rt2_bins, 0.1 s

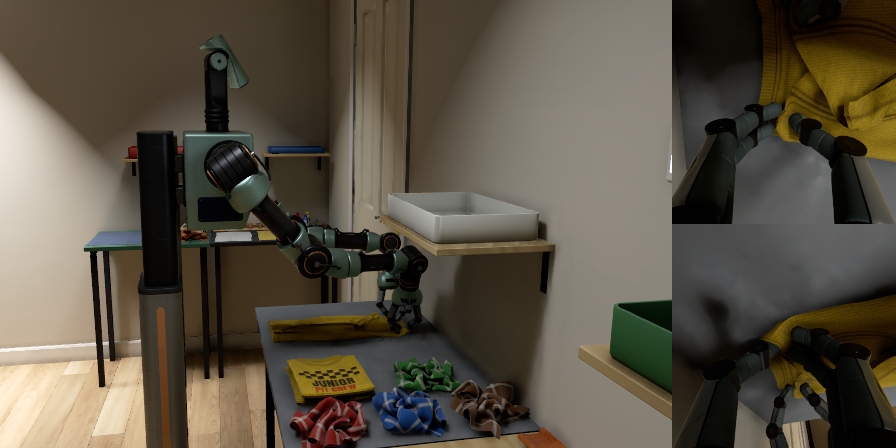R 584 -46 781, 0 28 -96, -97 24 6, 7, tips 0 -11 146, 12 15 146, -12 10 147. L 595 67 780, 1 -24 -97, -100 3 -1, 10, tips 0 13 146, 12 -10 147, -12 -17 147. Base. Camera -44 -1657 1413, 25 95 -18, 97 -25 1

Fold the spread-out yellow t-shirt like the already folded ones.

0 128 128 128 128 128 128 255 128 129 128 128 127 128 128 127 128 127 127 128 128 128 128 255 128 127 128 128 129 128 128 125 128 128 128 128
